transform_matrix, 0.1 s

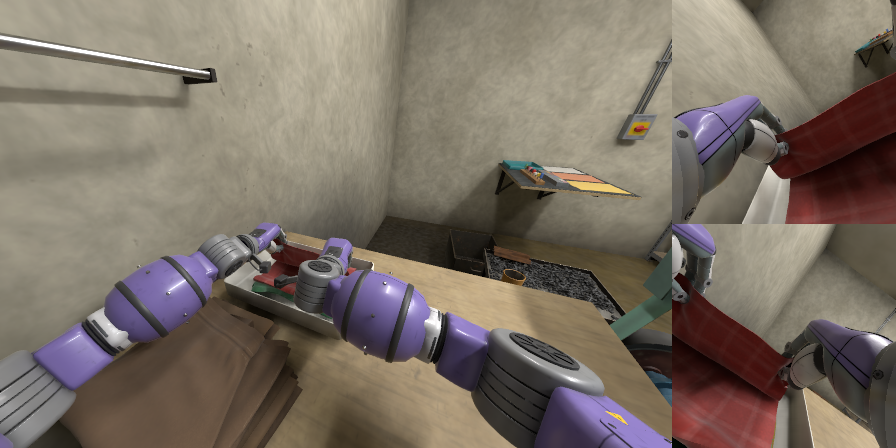R 692 65 88, 58 -9 -81, 80 -12 58, 0, tips 14 48 121, 25 50 125, 4 55 126, -12 47 122. L 746 240 91, 57 -9 -81, -80 12 -58, 0, tips 14 -50 120, 22 -55 125, 3 -54 126, -13 -48 122. Base. Head 7 26. Camera 203 11 445, 89 11 -44, 12 -99 0
right matrix: 0.146 0.804 0.576 0.692 0.989 -0.118 -0.087 0.065 -0.002 0.583 -0.813 0.088; gripper: 0.000; thumb: 0.014 0.048 0.121; index: 0.025 0.050 0.125; middle: 0.004 0.055 0.126; ring: -0.012 0.047 0.122
left matrix: -0.151 -0.805 0.574 0.746 -0.989 0.121 -0.089 0.240 0.002 -0.581 -0.814 0.091; gripper: 0.000; thumb: 0.014 -0.050 0.120; index: 0.022 -0.055 0.125; middle: 0.003 -0.054 0.126; ring: -0.013 -0.048 0.122
base: 0.000 0.000 0.000
head: 0.119 0.451

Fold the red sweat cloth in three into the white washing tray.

right matrix: 0.156 0.811 0.564 0.680 0.988 -0.130 -0.087 0.069 0.003 0.571 -0.821 0.076; thumb: 0.019 0.067 0.110; index: 0.019 0.035 0.117; middle: 0.005 0.043 0.121
left matrix: -0.159 -0.809 0.566 0.734 -0.987 0.133 -0.088 0.244 -0.004 -0.572 -0.820 0.080; thumb: 0.018 -0.067 0.111; index: 0.019 -0.037 0.118; middle: 0.005 -0.043 0.120
